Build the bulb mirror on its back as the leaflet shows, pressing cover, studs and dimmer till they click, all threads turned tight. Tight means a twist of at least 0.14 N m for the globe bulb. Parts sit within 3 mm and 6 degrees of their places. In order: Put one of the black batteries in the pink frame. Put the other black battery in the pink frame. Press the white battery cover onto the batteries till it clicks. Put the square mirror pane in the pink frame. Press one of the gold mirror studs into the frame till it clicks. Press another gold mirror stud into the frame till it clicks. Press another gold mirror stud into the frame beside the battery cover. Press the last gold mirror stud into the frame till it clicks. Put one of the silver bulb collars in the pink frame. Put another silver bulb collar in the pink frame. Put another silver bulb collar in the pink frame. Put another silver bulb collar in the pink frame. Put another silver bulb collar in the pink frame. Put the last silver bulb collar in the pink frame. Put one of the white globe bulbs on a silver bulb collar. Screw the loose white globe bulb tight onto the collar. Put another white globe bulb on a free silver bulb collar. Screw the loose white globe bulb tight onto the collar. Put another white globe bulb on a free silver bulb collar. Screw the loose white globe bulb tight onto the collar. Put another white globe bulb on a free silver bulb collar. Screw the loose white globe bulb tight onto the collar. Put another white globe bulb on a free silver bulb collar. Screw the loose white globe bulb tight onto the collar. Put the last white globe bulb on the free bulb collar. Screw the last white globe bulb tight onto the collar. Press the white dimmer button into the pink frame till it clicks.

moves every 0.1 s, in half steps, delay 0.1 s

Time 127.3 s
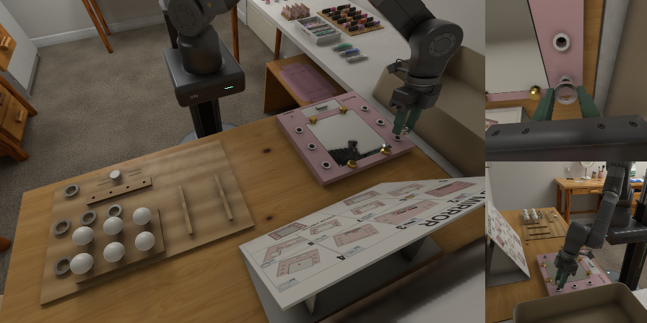C553 R607622366510596475593500538036e539509419

R497508501
R497520503
R497522503498498499500
R497518501
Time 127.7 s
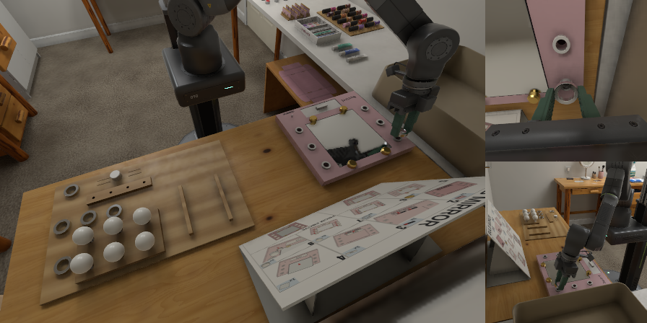C553 R607625366510596475593500538036e540510419

R498512499500500500500
R498508499
R499504497
R499504496
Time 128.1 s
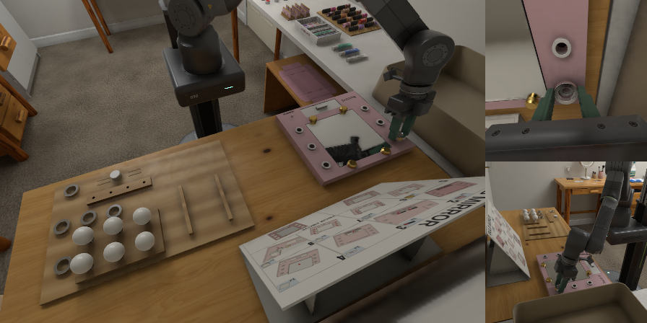C553 R607628366510596475592500538036e541512419

R499504497506500502500
R499504497511500504500
R498504499520500509500
R497502501528500512500
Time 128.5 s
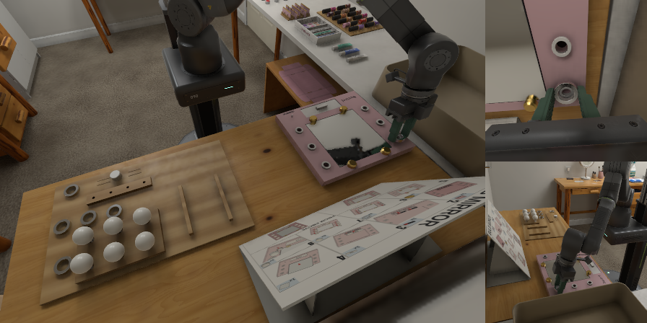C553 R608629365508598481592500538036e542514417

R499502502528500512500
R499500502522500510500
R497498503513500505500
hold
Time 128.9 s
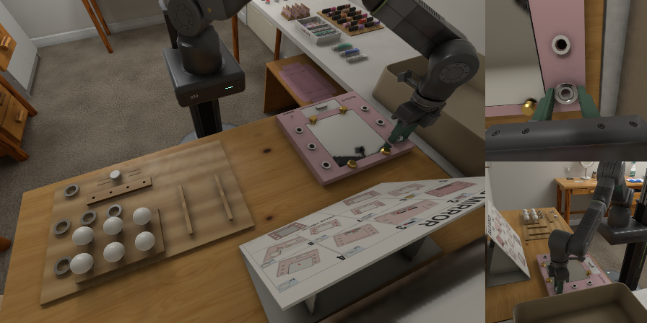C553 R608630365500600499592500538036e544521411

R497498501
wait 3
R497498501500500500512
hold
hold
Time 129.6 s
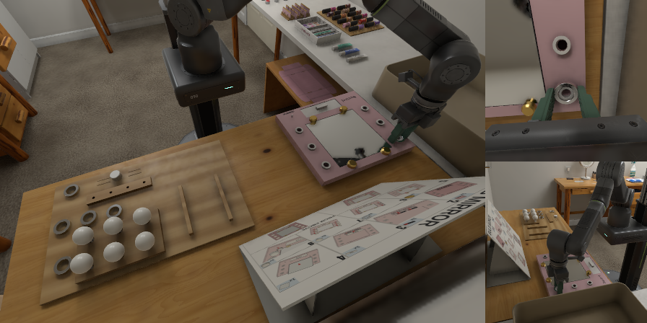C553 R608630365500600500592500538036e544521411

hold
R497488501
R497470501
R497448501
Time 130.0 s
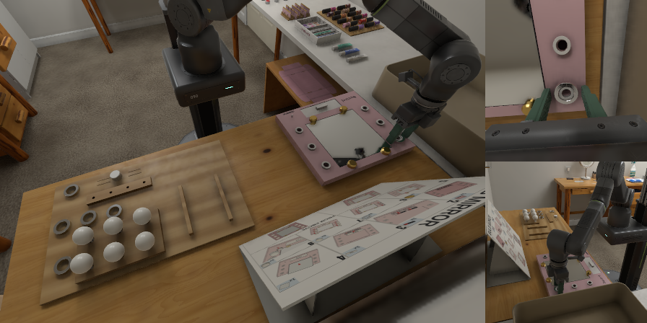C553 R607629365500600500592500538048e543521411

R496424499
R477414494
R442416484
R411440476
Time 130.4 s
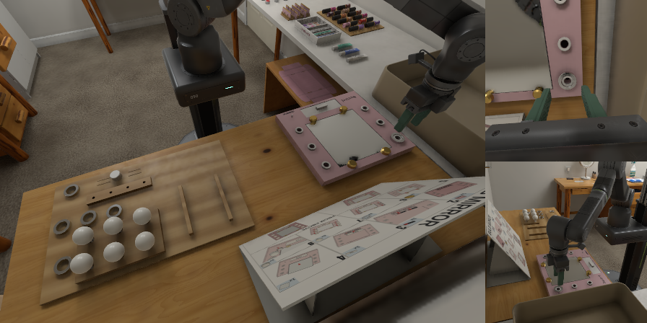C553 R606614365500600500592500538048e538512412

R388472470
R380492467
R376498466499502502500
R376498468
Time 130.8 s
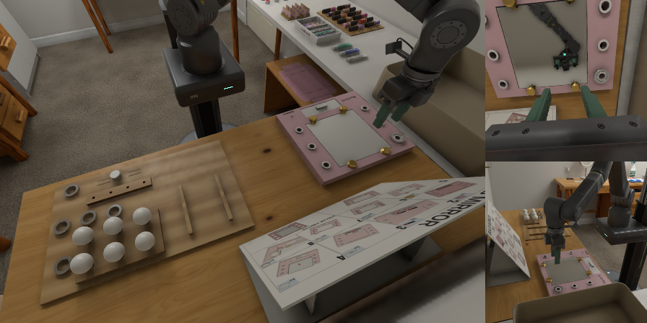C553 R583607358500600500592499538048e525497410

R376498468
R376498466
R378498466
R378498466
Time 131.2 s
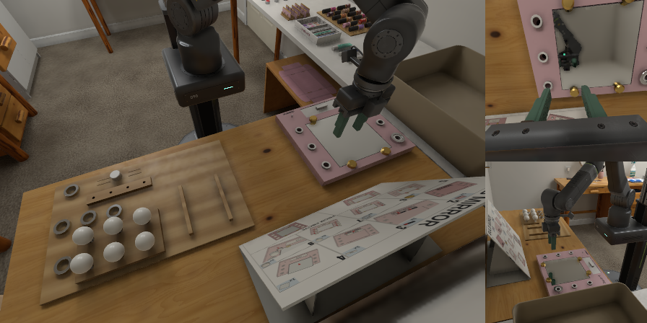C553 R556607351500600500593500538048e511488406

R376498466500502500500
R376498466
R376498466
R378498466
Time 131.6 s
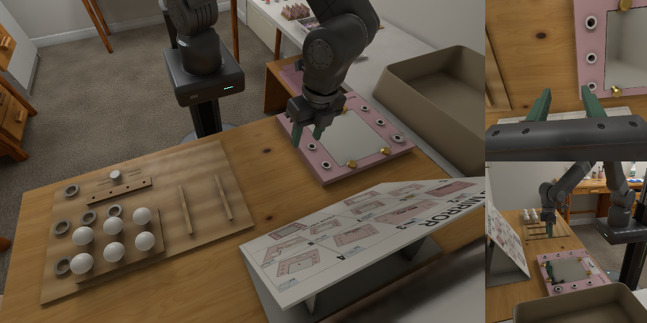C553 R529607343500600500593499537048e498483402

R378498466
R378498466
R378500468
R378500466499502502500
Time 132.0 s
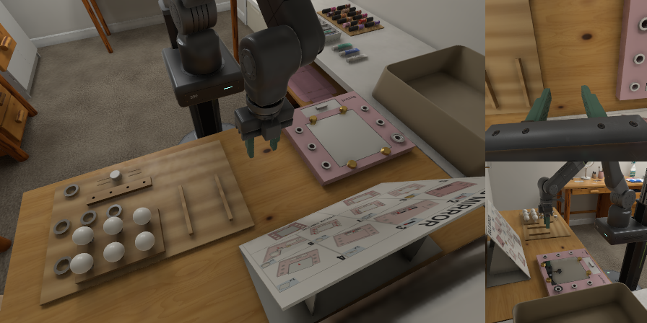C553 R502606336501600501593499537048e485481397

R378498466
R378498466
R378498466
R378500466
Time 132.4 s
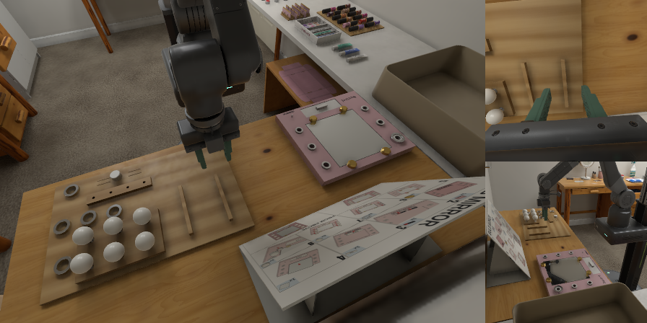C553 R475606329500600500593500536048e473480392

R378500466
R378498466499502502500
R380498467
R380500467
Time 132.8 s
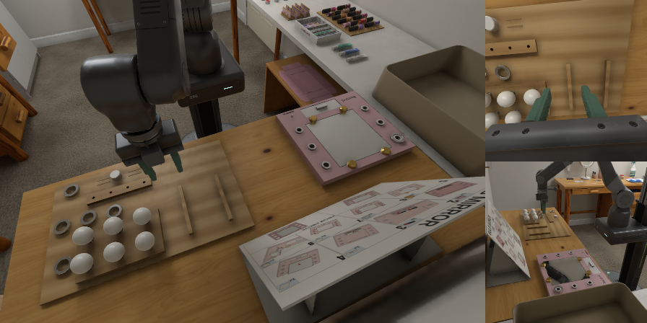C553 R448606321500600501593500536048e460483386

R380498467
R387512467
R398538471
R426560481
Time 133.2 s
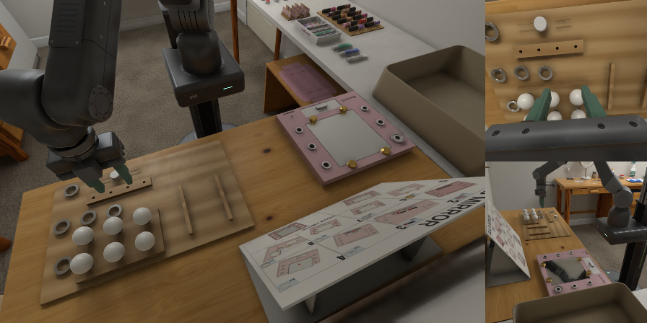C553 R421608314500600500594500535048e446489379

R465570492
R492564499
R501548503
R501526503498502499500
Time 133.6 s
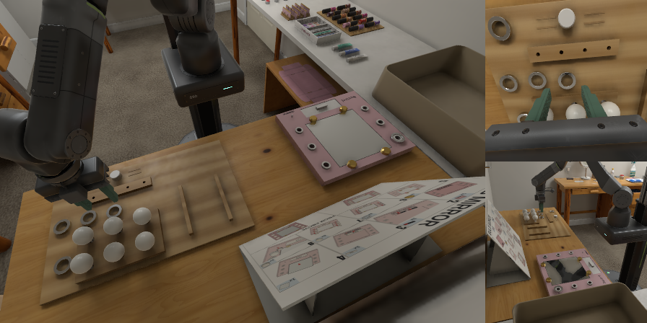C553 R411622311500600501594500535048e440498370

R501510503
hold
hold
hold
hold
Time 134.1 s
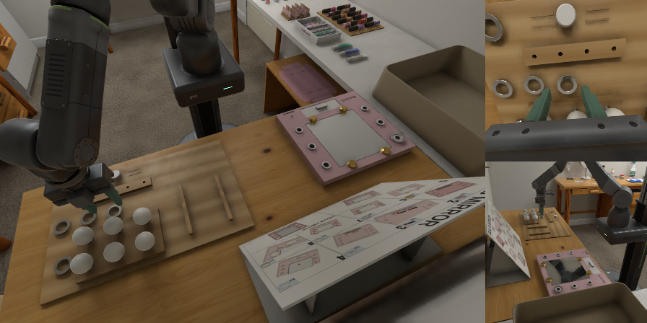C553 R411626311500600500594500534048e439500369

hold
R504498501
R506498502
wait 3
R501512503
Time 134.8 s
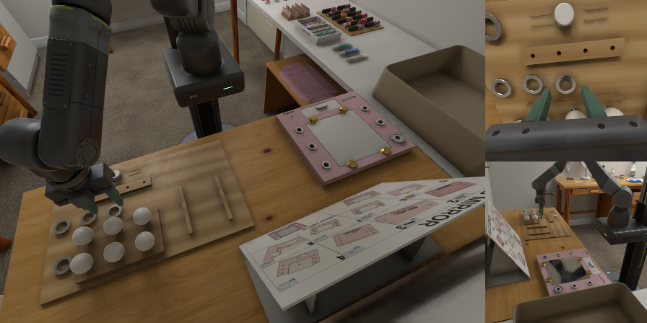C553 R411626311500600500594500534048e439500369

R499528502
R499538502
R499534502
R501520503
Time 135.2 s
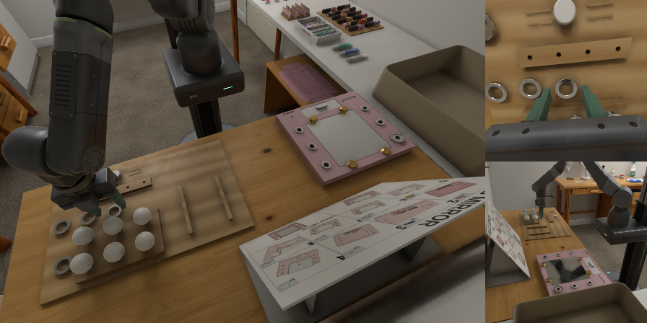C553 R411631311500600500594500534048e439504366

R501508503
hold
hold
R501498503500500500460
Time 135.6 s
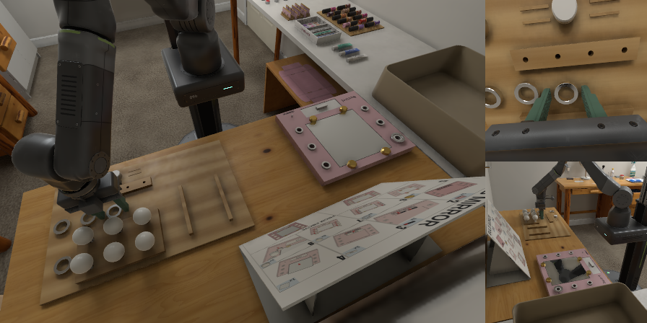C553 R411635311500600500594500534048e439505365

R501498503500500500460
R501498503500500500460
hold
R499498502499500502464
hold
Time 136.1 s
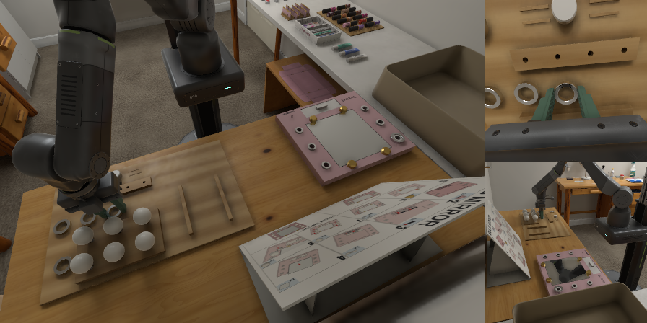C553 R411635311500600500594500534036e439505365

R502498501
hold
hold
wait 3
R501480503
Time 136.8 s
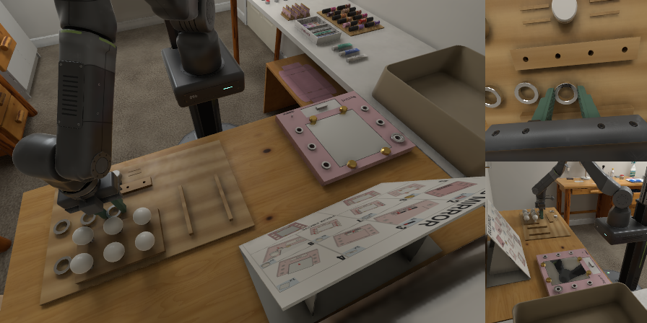C553 R411635311500600500594500534036e439505365

R501458503
R501434503
R503414503
R511394506
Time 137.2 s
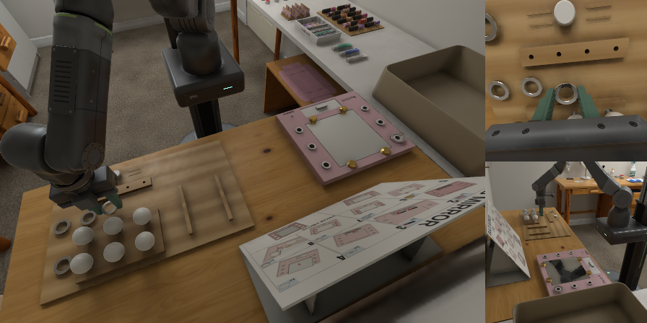C553 R411626311500600500594501534036e440500369

R526388509499500497500
R566416517497498497500
R602454525494498498500
R621482529494500498500
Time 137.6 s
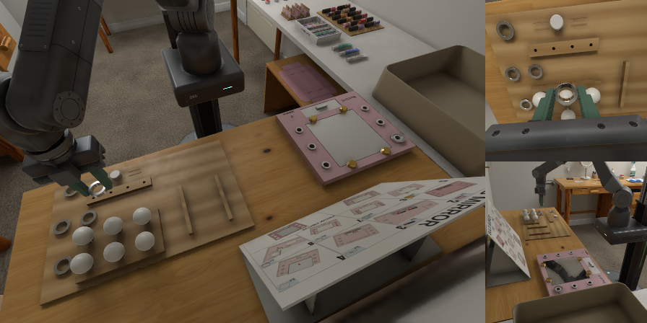C553 R418605312501600498594500535036e445488380

R624494532494500498500
R624498532492498497500
R625498531493498495500
R625498531493500495500
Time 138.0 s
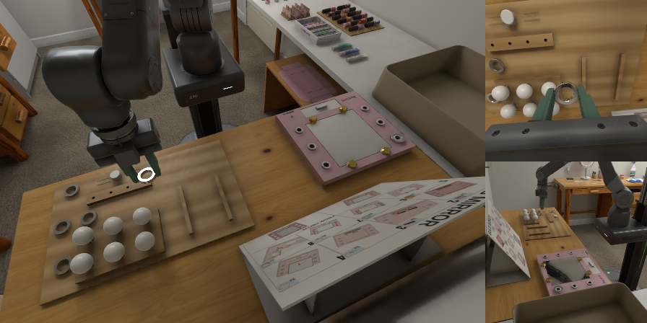C553 R446603318501600493593501536036e458481389

R625498531493500495500
R624498532493498495500
R624498532493498495500
R625498531493498495500
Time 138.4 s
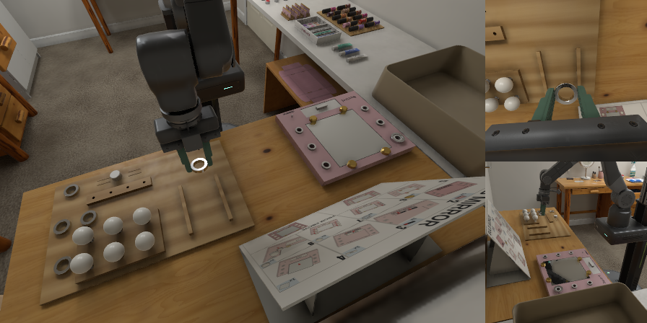C553 R473603325504599488593501536036e470478396

R625500531493500495500
R625498531493500495500
R624498532495498496500
R622498532495498496500
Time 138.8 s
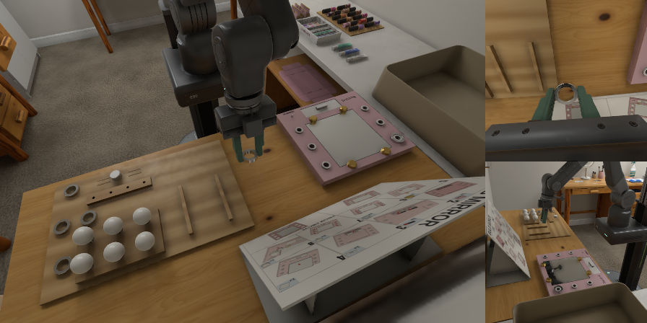C553 R501603331506598483593500536036e482477402

R623498530493500495500
R625498531492500497500
R623502530492498497500
R613522529493498495500
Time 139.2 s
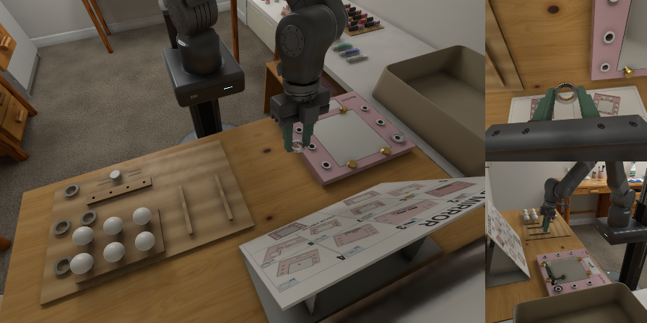C553 R529603337508597478593501537036e494479407

R596544523495498496500
R559564514
R523572506499500497500
R504560501
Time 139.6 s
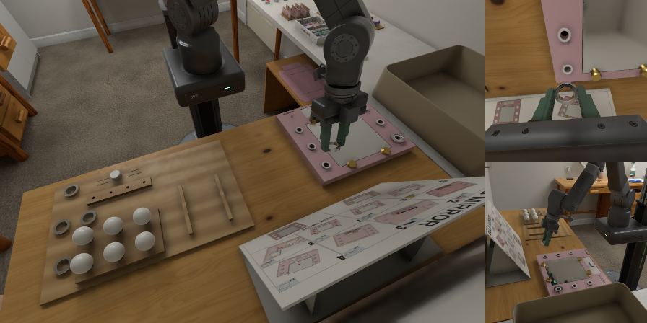C553 R550612342509596475593501538036e508486407

R497538501
R496516501
R496504501
hold
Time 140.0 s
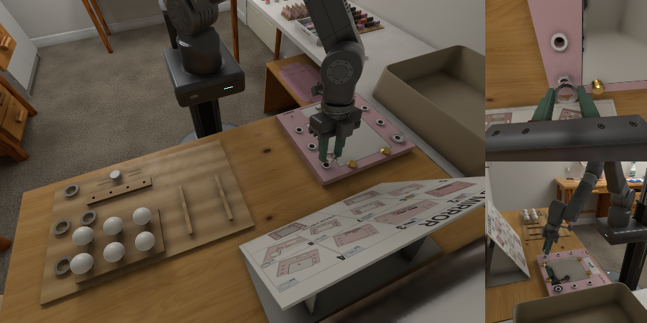C553 R551621342510596475593500538036e513491403

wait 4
R496498501
R494498500
hold
hold
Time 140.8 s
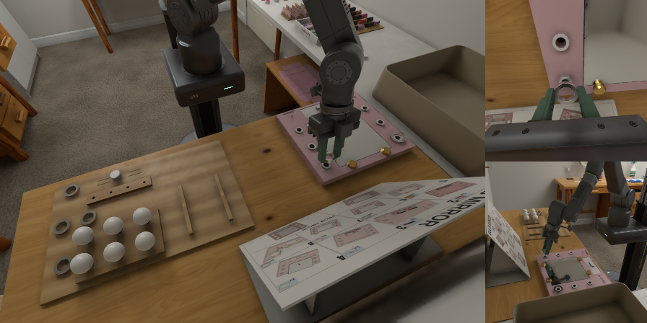C553 R550621342510596475593500538036e513491403

hold
R497510501
R497520503
R497522501
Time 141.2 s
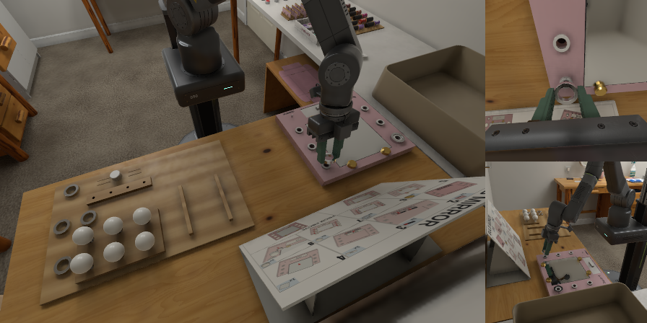C553 R550623342510596475593500538036e513492402

R497518501
R497512501
R500508500
R501506498
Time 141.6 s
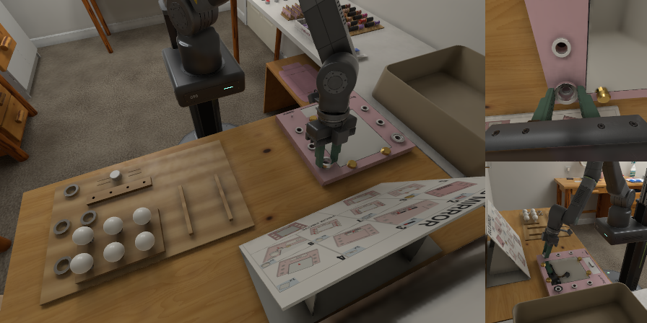C553 R550627342510596475593500538036e515494401

R499504496
R497504497504500501500
R499504497511500504500
R499504497520500509500
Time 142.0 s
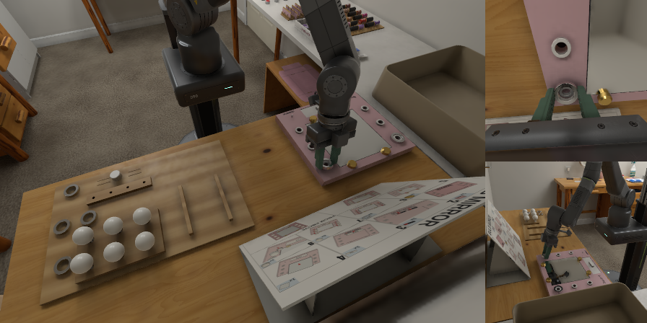C553 R550628342509597478593500538036e516496400

R498504499527500514500
R500502500526500511500
R499500502521500507500
R497498501511500504500
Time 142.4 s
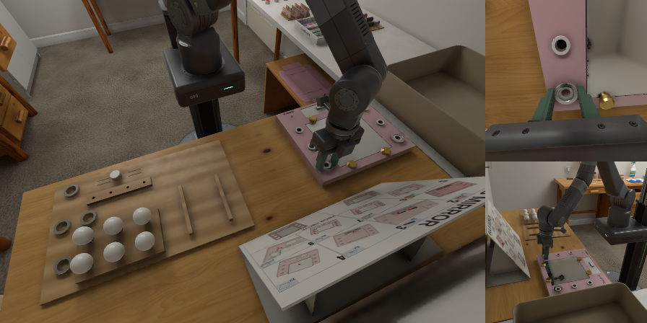C553 R550629342501600496593500538036e517500395

hold
hold
R497498501500500500512
hold
hold
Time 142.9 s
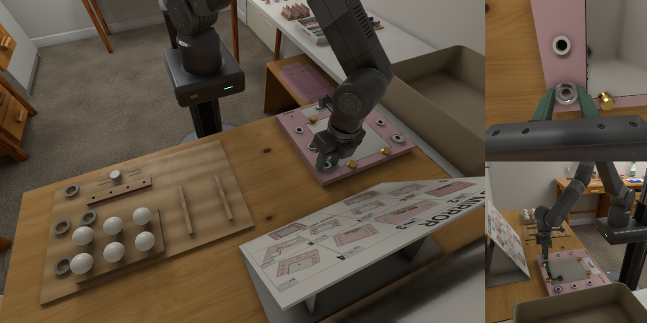C553 R550629342500600500593500538036e517501394

hold
hold
hold
R499496502
R497482501
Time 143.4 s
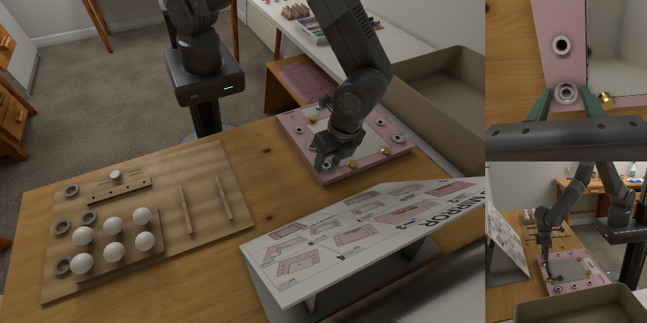C553 R550629342500600500593500538048e517501394

R497462501
R496438501
R492420499
R463416491
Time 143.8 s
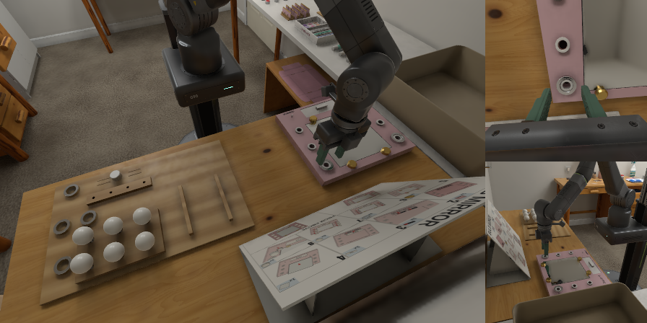C553 R550619342500600500593500538048e514497396

R429424484
R400454478
R384482475
R378498473
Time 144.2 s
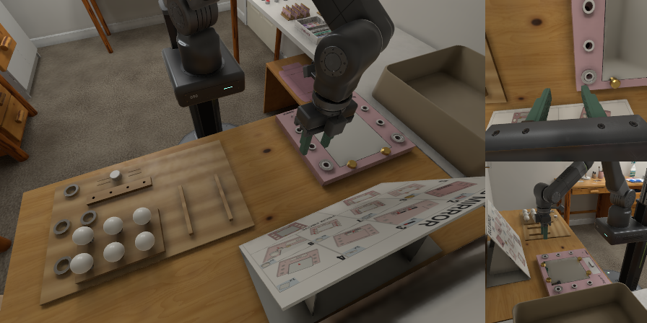C553 R533606338500600500593500538048e502487399

R378498473
R376498472499502502500
R378498473
R378500473
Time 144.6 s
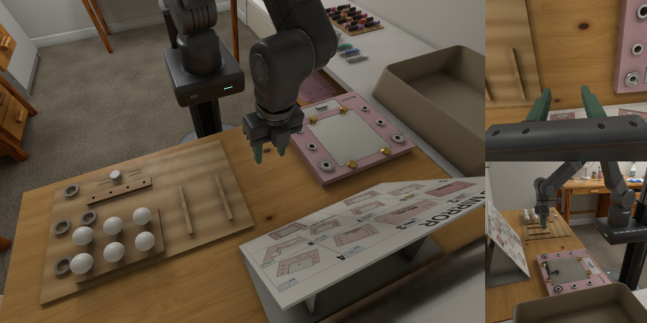C553 R506606332500600500593500537048e489483396

R378500473
R378500473
R378498473500502500500
R378498473
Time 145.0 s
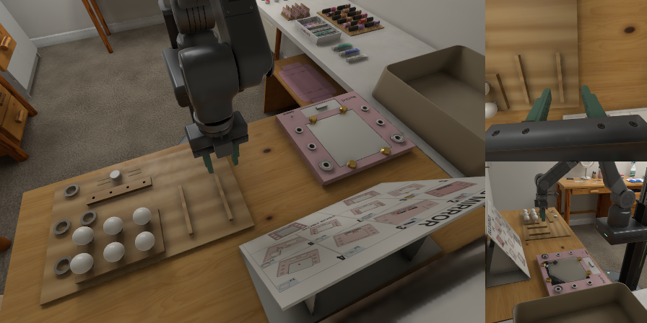C553 R479606326500600500593500537048e476482391

R380498473
R380498473
R380498473499502502500
R380500473
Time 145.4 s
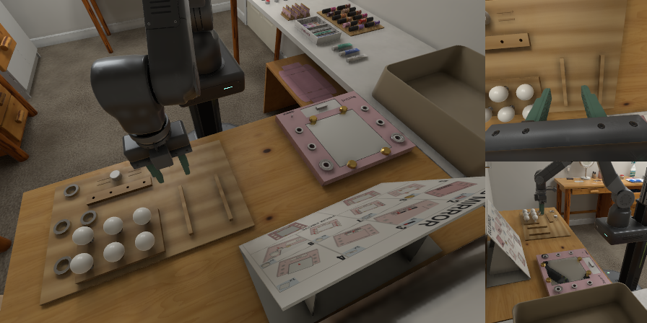C553 R452606319501600500593499536048e463483386

R380500473
R380498473
R380498473
R380498473499502502500
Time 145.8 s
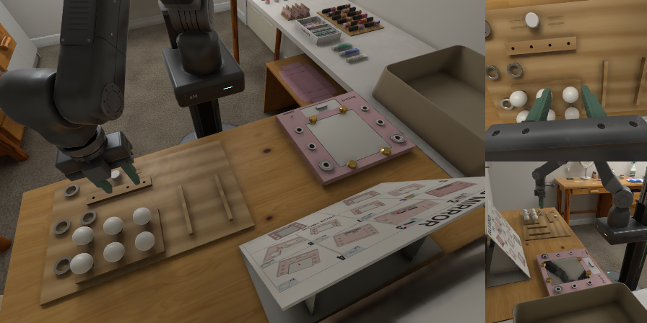C553 R425606313501600500593499536048e450487381

R382504474
R395526479
R413552483
R449568489
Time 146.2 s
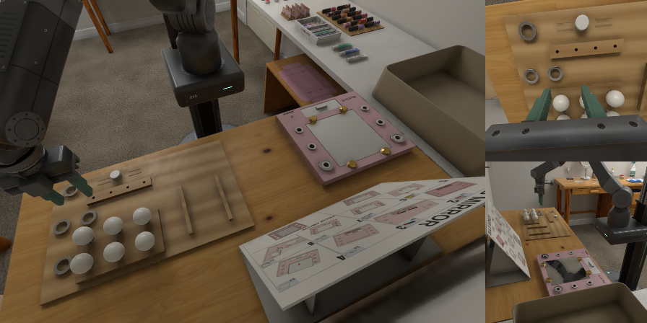C553 R400611308501600500594499535048e436495375

R482570496
R499556502
R501536503
R501516503
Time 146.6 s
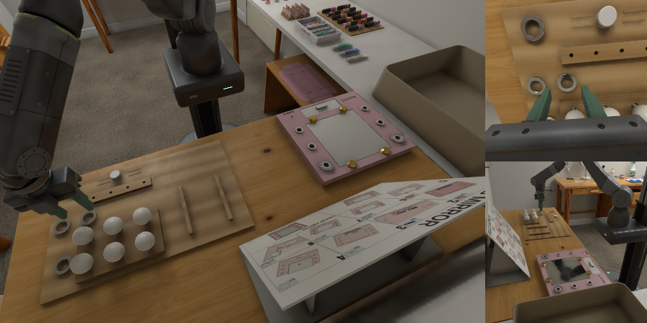C553 R396624307500600500594500535048e431504368

hold
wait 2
R501498503
R503498503
R505498504
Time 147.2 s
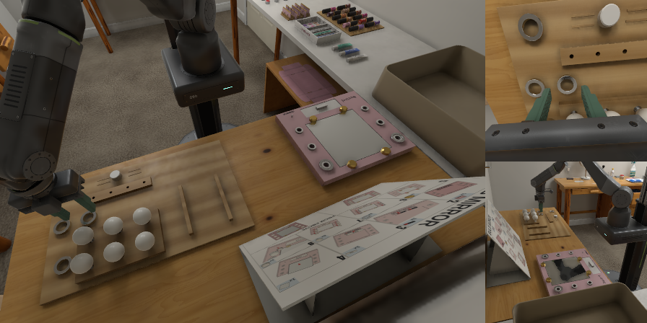C553 R396626307500600500594500535048e431505367

hold
hold
hold
R501514503
R501530503
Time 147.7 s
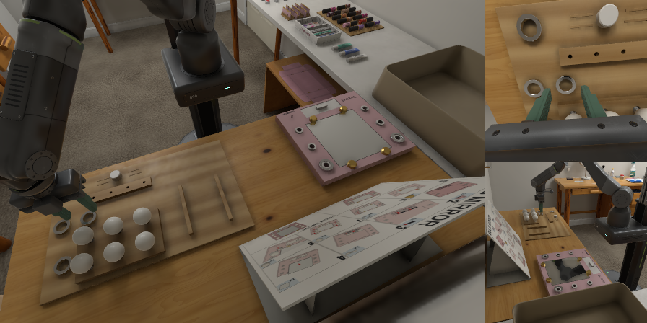C553 R396626307500600500594500535048e431505367

R500536500
R500534500
R501522503
R501508503
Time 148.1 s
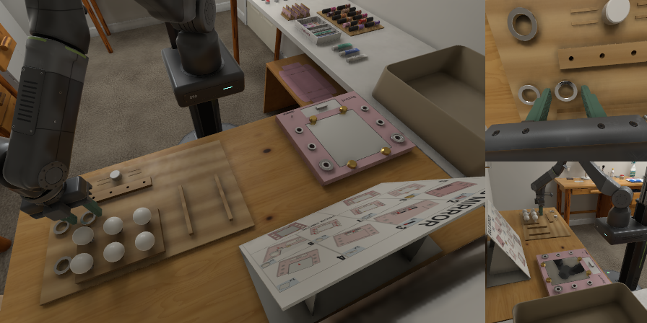C553 R396633307500600500594500535048e430510364

hold
R501498503500500500460
R501498503500500500460
R501498503500500500460
hold
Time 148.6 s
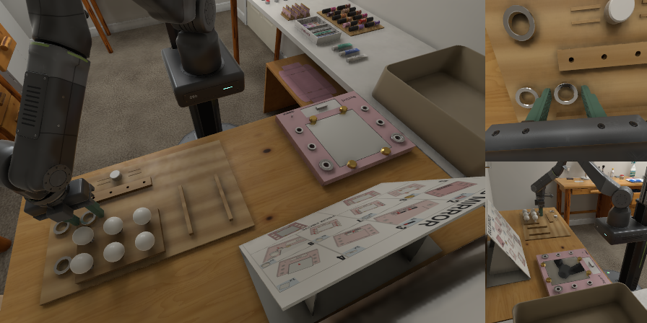C553 R396635307500600500594500535048e430510363

R499498502500500500490
R499498502500500500490
R501498503500500500490
hold
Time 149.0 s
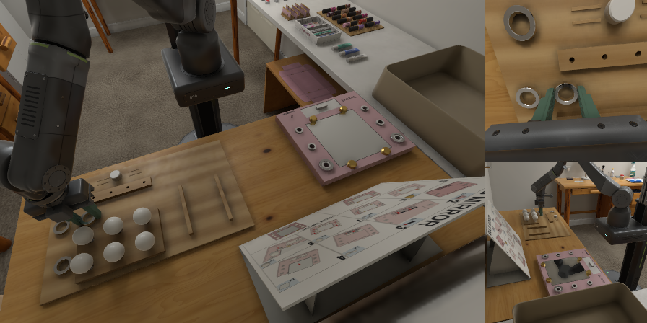C553 R396635307500600500594500535036e430510363

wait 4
R501480503
R503460503
R516440508
R533430514498500499500
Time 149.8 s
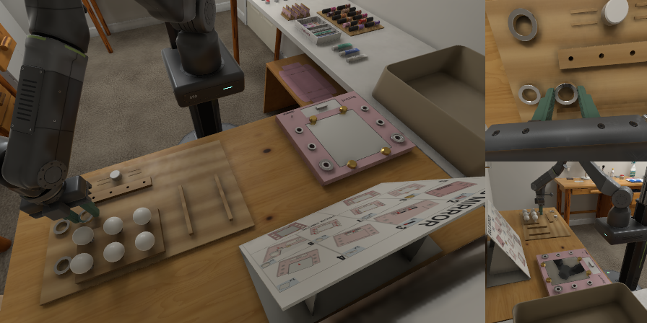C553 R396631307500600500594500535036e431508365

R565434527
R593446537496500499500
R608458542496500499500
R611468545496500499500
